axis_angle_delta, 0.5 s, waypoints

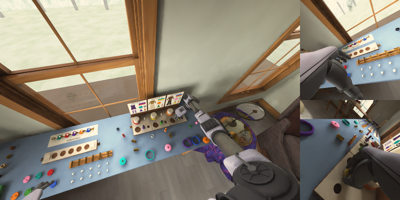R 398 -513 38, 1 -2 -100, 19 98 -1, 22, tips 15 28 124, 22 64 125, 5 64 125, -12 43 56, -28 40 50. L 430 400 239, 0 0 -100, -100 0 0, 96, tips 15 12 123, 26 -105 124, 5 -106 125, -16 -106 122, -40 -102 103. Base. Camera 219 -43 908, 47 -35 -81, -59 -81 0

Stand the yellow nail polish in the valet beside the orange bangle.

right position: 0.1 -0.1 1.1; gripper: 2.9; thumb: 0.0 -0.4 0.0; index: 0.0 0.5 0.0; middle: 0.0 0.5 0.0; ring: 0.0 -0.1 0.1; little: 0.0 0.0 0.0
left position: 0.0 0.0 0.0
base: 0.0 0.0 0.0
